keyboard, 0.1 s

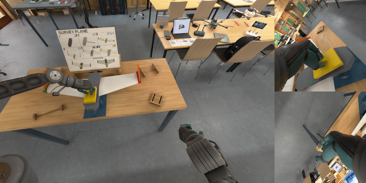R 284 529 128, 78 48 41, -62 69 38, 33, tips 15 23 124, 21 71 126, 4 71 126, -12 71 121. L -318 572 391, -1 99 16, -99 2 -17, 8, tips 15 -31 124, 23 -53 126, 6 -54 125, -10 -43 56. Base. Head 31 55. Camera 722, 0 82 57, 100 0 0

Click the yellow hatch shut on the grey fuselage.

L> f2 x8
